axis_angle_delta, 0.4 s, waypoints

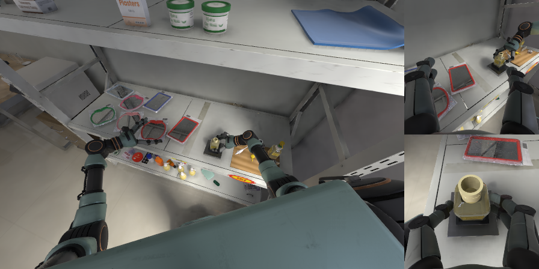R 557 -223 76, 42 64 -64, 84 -54 2, 65, tips 0 -41 145, 12 40 147, -12 40 147. L 599 121 282, 42 -87 -25, -91 -40 -14, 126, tips 0 75 145, 12 -74 147, -12 -74 147. Base. Camera 125 -19 833, 57 -15 -81, -25 -97 0

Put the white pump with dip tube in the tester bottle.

right position: -1.0 -1.6 1.6; gripper: 6.6; thumb: 0.0 0.0 0.0; index: 0.0 0.1 0.0; middle: 0.0 0.1 0.0
left position: 0.0 0.0 0.0
base: 0.0 0.0 0.0
